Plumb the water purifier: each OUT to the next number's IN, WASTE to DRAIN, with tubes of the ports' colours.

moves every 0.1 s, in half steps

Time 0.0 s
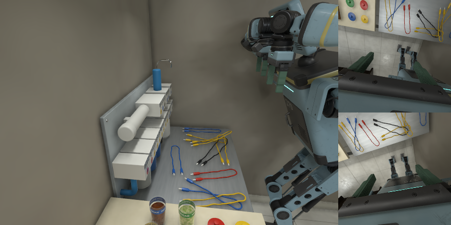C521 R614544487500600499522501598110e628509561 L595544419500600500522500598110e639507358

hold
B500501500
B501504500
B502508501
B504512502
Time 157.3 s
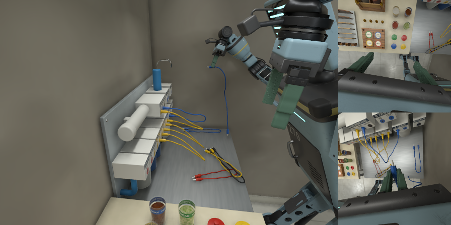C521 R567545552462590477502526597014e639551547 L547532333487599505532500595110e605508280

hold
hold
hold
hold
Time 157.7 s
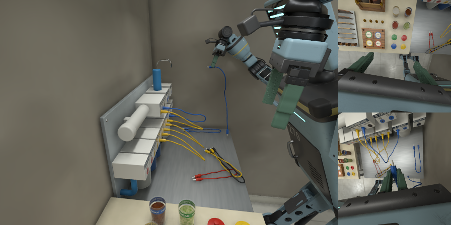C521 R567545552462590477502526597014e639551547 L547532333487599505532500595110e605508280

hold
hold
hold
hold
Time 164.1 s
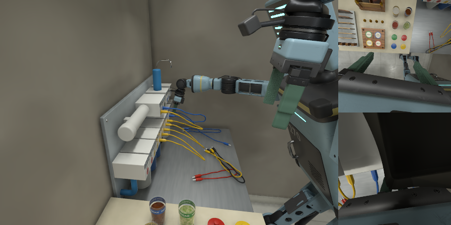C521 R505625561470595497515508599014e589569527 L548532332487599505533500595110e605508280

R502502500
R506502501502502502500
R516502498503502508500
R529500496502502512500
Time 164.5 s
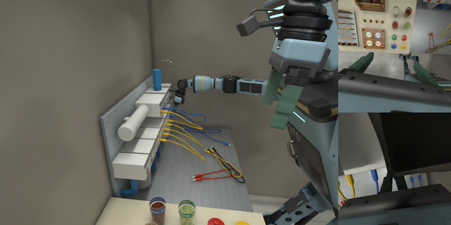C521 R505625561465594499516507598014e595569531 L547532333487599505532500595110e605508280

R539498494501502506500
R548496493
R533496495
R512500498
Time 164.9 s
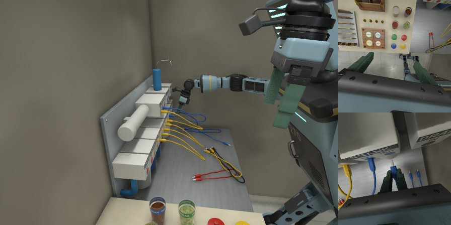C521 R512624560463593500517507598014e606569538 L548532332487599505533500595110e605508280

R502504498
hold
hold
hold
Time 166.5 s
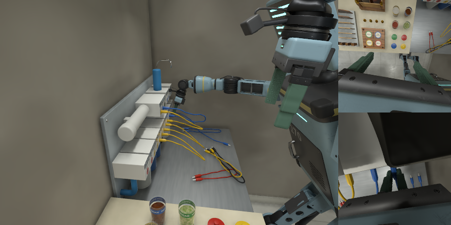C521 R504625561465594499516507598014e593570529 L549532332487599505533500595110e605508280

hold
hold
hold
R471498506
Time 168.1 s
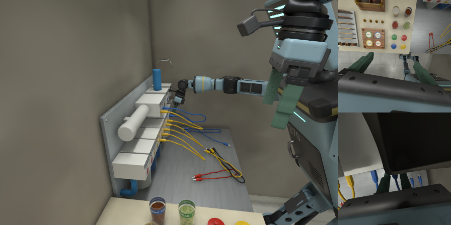C521 R504625561465594499516508598026e593570530 L547532333487599505533500595110e605508280

hold
R500496500
R508480499
R518462499502498500500e527476524
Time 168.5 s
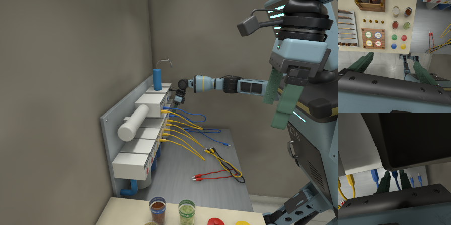C521 R505623561465594499516508598026e595569531 L547532333487599505533500595110e605508280

R535454497502486500500e548472533
R554456492500472502500
R573470486500458502500
R582484480499444504500
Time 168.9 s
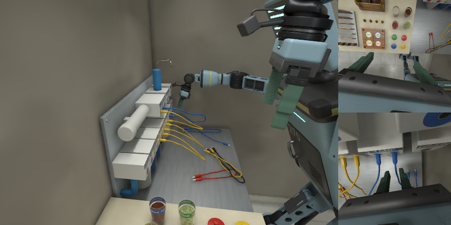C521 R516614560464593493497506600026e609565540 L547532333487599505533500595110e605509280

R585500472499438504500
R584508466499438504500
R583514460497438504500
R579520457497436506500
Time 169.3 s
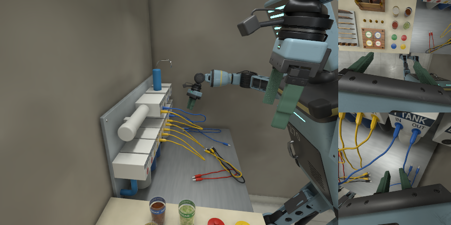C521 R534615553468592478453505588026e626566546 L548532333487599505533500595110e605509280

R579526455497436504500
R578526453495438503500
R578526453495438503500
R580526453495438503500
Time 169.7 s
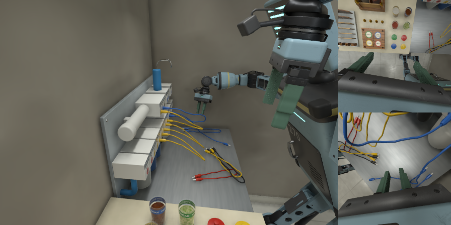C521 R551621543479591464418503557026e638567548 L547532333487599505533500595110e605509280

R582524453495438503500
R579524455493438503500
R581524457494438501500
R579526459494438501500
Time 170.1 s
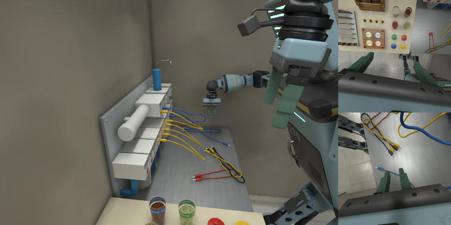C521 R571627532498589454400502508026e648566548 L547532333487599505533500595110e605509280

R572532462494438501500
R563540469494438501500
R548552477494438501500
R535564485494438499500
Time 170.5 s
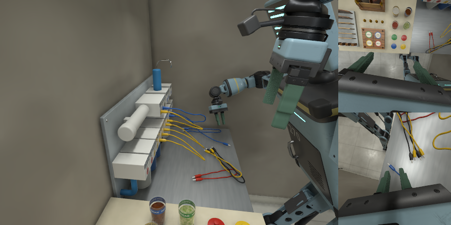C521 R582635526517587454406501467026e647567548 L548532333487599505533500595110e605509280

R521576495496440499500e452522499
R510578501496442499500e444524496
R503560505496454499500e450520495
R504542503498470498500
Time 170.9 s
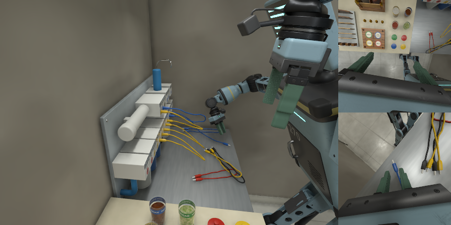C521 R585651525535586462427500432026e636572547 L547532333487599505533500595110e605508280

R502520502500486500500
hold
hold
hold
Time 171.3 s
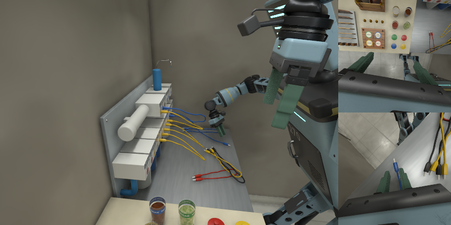C521 R586654526537586464431500427026e634573547 L548532333487599505533500595110e605508280

R505522495500498500500
R512544488498494498500
R517558482498494498500
R517558482498494498500
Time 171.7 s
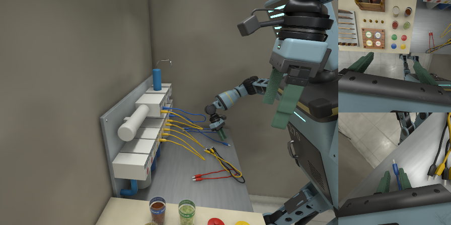C521 R588662523540585465434500425026e632576546 L547532333487599505533500595110e605508280

R514544486
R507524493
R503510496
R500502498
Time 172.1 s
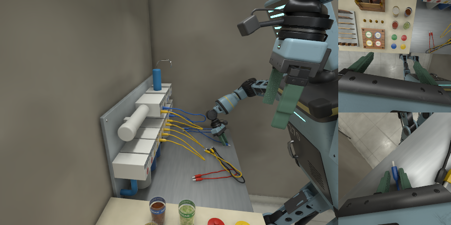C521 R590668521541584465435500424026e631579545 L548532333487599505533500595110e605508280

hold
R500500500500500500475
hold
hold
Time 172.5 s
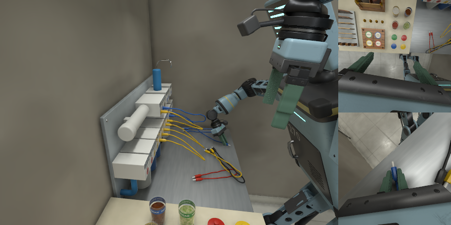C521 R590668521541584465435500424015e631578545 L547532333487599505533500595110e605508280

hold
hold
hold
R497478504
R493454505500504500500
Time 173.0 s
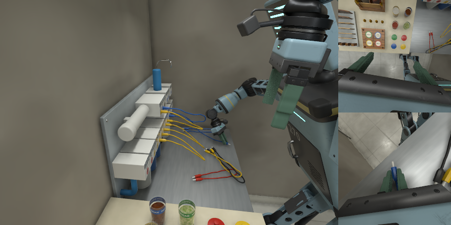C521 R589665522540585465435500424014e632578546 L547532333487599505533500595110e605508280

R487432504500516500500
R482418501500530500500
R474412500500546500500
R468416497498556500500
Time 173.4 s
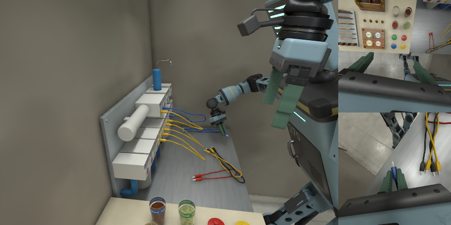C521 R584647522529585456417500445014e638572547 L547532333487599505533500595110e605508280

R466416497498562500500
R466416499500562498500
R465416501500562500500
R465416501500562500500
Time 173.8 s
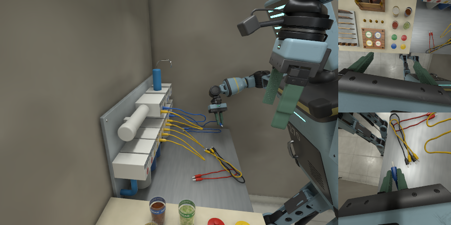C521 R577629522506584447401500488014e648566548 L547532333487599505533500595110e605508280

R465416501500562500500
R461420502500562500500
R457426506500564500500
R450434507500564500500
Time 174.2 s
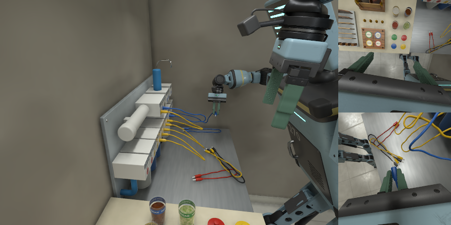C521 R568611523481584450406500535014e655562547 L548532333487599505533500595110e605508280

R440442507500562500500
R434450511500562500500
R426458511500562500500
R419466512500562500500
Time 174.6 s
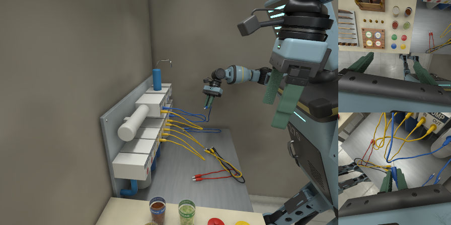C521 R553601525460584463432500573014e653562547 L548532333487599505533500595110e605508280

R413472516500564500500
R411476517500564500500e439506503
R411476517502564500500e431500500
R411476515502564502500e424498495
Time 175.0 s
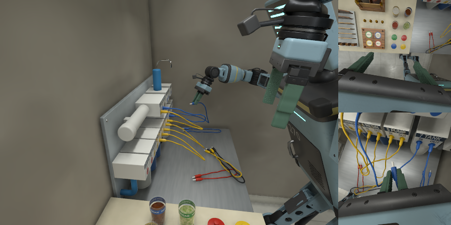C521 R534595528448584485473500596014e640563548 L547532333487599505533500595110e605508280

R413478516502562502500e415496490
R415478518502560500500e413494485
R415482518502548500500e408492479
R417490516500532500500
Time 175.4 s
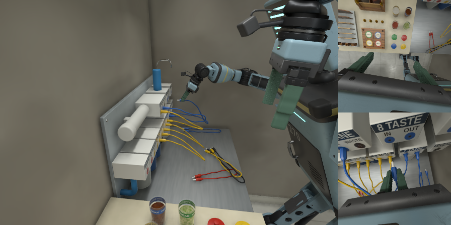C521 R515591532446584506512500599014e621562544 L547532333487599505533500595110e605509280

R433494513500516500500
R454502507
R477500505
hold
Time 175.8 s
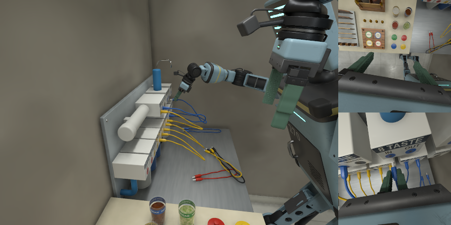C521 R507590533446584509516500599014e610562541 L547532333487599505533500595110e605508280

hold
hold
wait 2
R502502500
hold
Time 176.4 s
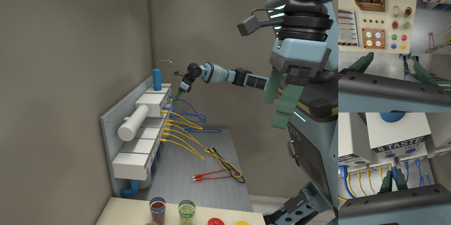C521 R507591533446584509516500599014e611562541 L547532333487599505533500595110e605508280

hold
hold
hold
R488500500
R478502501
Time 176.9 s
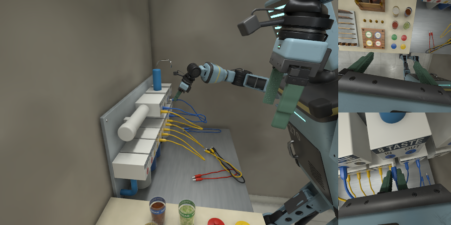C521 R505591534446584508516500599014e610562540 L548532333487599505533500595110e605508280

R474502500
R475500502
R471498504
R467498505
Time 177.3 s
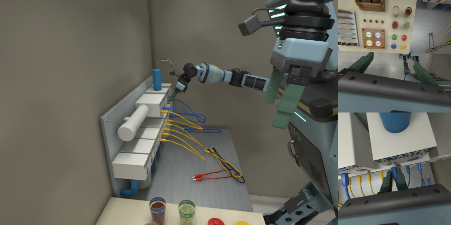C521 R500591534447584508516500599014e605562538 L548532332487599505533500595110e605508280

R462502509
R462502509
R462502509
R473502508
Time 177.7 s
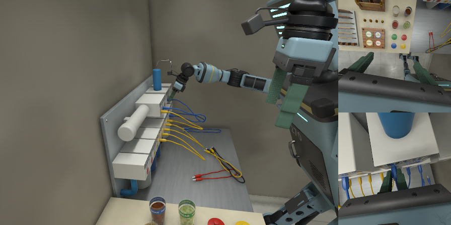C521 R498591534449586508516501599014e600562535 L549532332487599505533500595110e605508280

R487502506
R502502502
R504502501
hold
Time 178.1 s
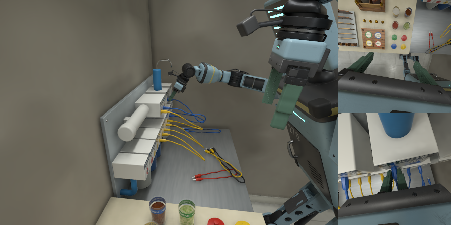C521 R498591534446584508516500599014e603562537 L547532333487599505532500595110e605508280

hold
hold
R502502500500500500512
hold
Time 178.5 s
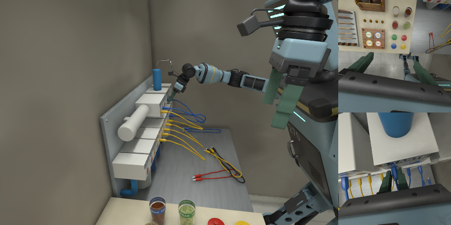C521 R498591534446584509516500599024e603562537 L547532333487599505533500595110e605508280

hold
R500498500
R502496500e504490503
R510480497
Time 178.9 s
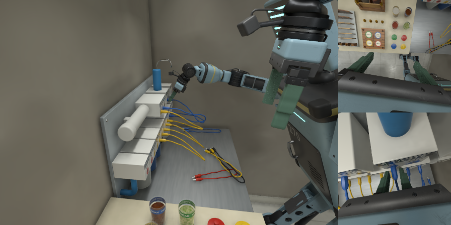C521 R499590534446584509516500599026e603561537 L547532333487599505533500595110e605509280

R527464496
R556456492500498500500
R585462486
R608474483500496498500
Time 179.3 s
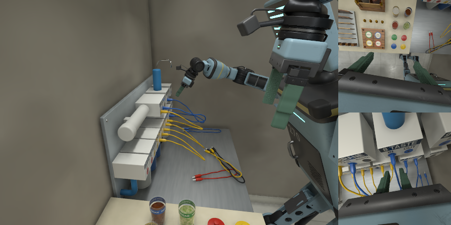C521 R513582532446584508515500599026e612559541 L547532333487599505533500595110e605509280

R618488479498494498500
R615500470498492498500
R603508460500492498500
R579518443500494498500
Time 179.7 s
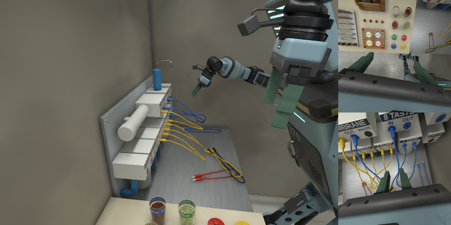C521 R536582525446584506510499600026e633561547 L548532333487599505533500595110e605509280

R555528427498494498500
R530542407498492498500e500498500
R509550394498492498500
R498552387498492500500
